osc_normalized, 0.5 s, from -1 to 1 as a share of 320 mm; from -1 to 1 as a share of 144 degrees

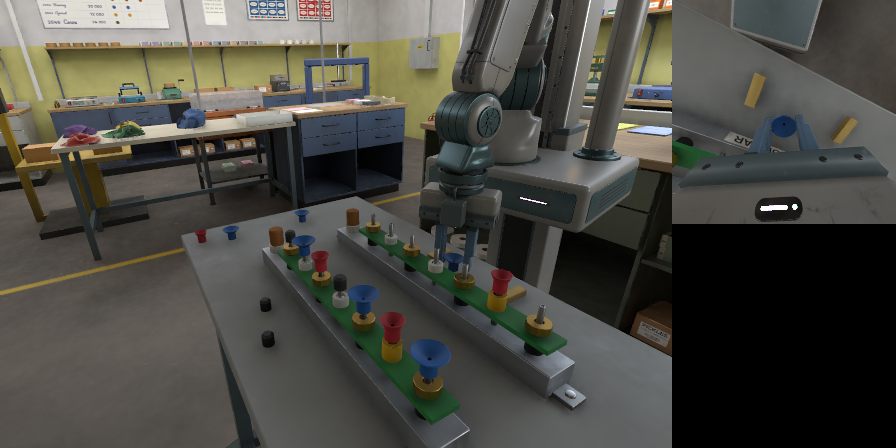R 408 120 26, 0 0 -100, -33 94 0, 32. Base. Camera 887 412 326, -58 -72 -40, -77 64 -4

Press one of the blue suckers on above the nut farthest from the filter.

[0.207, 0.308, 0.287, -0.002, 0.001, 0.014, 0.48, 0.000, 0.000, 0.000]
